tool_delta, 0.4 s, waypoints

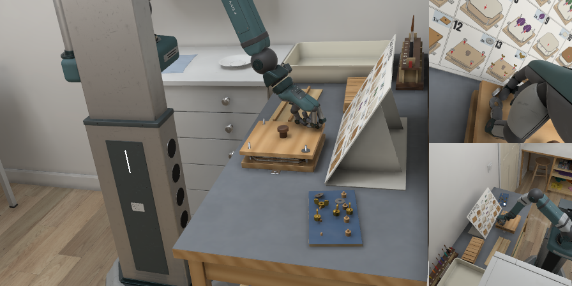R 197 663 1382, 10 99 10, 72 -1 -69, 7, tips 18 31 106, 18 62 108, 6 44 66. Base. Camera 711, -5 44 90, 99 12 0

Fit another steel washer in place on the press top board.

R502500487500500500493t500502499i501495499m500500499 B500500500
